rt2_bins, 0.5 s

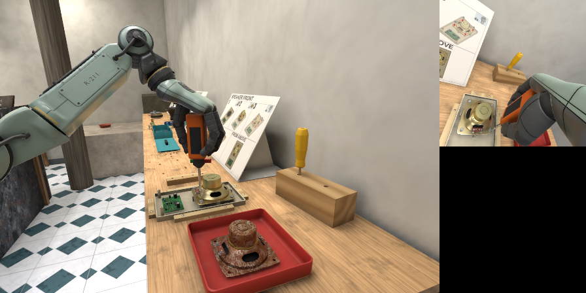R 471 241 164, 0 0 -100, 99 -17 0, 36, tips 20 28 148, 28 82 150, 5 83 150, -16 76 146. Base. Camera 514 -307 310, 1 97 -26, 100 -2 -4

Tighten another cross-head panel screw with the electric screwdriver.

0 128 128 112 128 128 128 210 128 128 128 128 128 128 128 128 128 128 128 128 128 128 128
